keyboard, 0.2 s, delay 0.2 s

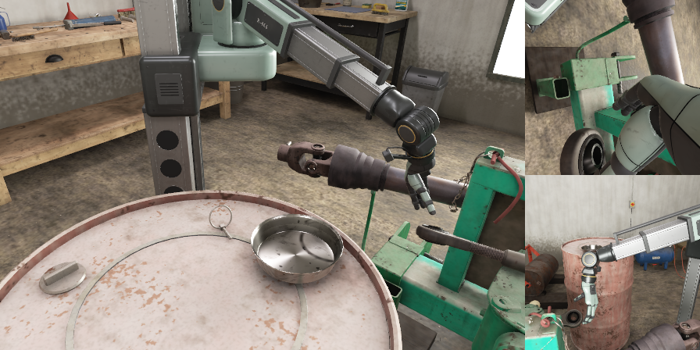R 420 559 821, 32 82 -48, 13 46 88, 96, tips 15 -10 124, 21 104 125, 4 105 125, -12 105 122. Camera 1313, 1 50 87, 100 -1 0

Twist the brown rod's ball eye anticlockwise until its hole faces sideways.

> d7 f17 s10
